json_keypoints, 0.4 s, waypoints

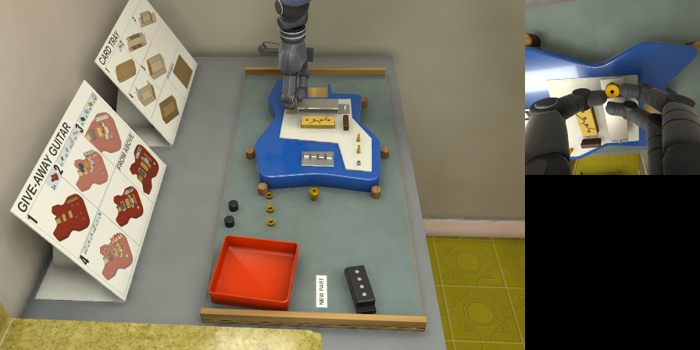R 873 -377 81, -1 0 -100, 10 -100 0, 7, tips 0 -20 159, 15 19 161, -15 1 155. Base. Camera 490 762 911, 29 -68 -67, -93 -35 -5
{"arm": {"points": [874.6, -377.0, 201.4, 872.0, -363.3, 81.5, 874.7, -390.0, 81.4], "thumb": [0.0, -19.7, 159.3], "index": [15.2, 18.6, 161.1], "middle": [-15.2, 0.7, 155.4]}, "base": [0.0, 0.0, 0.000]}

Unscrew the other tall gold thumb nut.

{"arm": {"points": [875.3, -371.8, 200.9, 885.5, -353.8, 80.9, 863.8, -389.3, 80.9], "thumb": [0.0, -23.4, 158.3], "index": [15.2, 21.3, 160.2], "middle": [-15.2, 19.5, 158.5]}, "base": [0.0, -0.1, 0.000]}
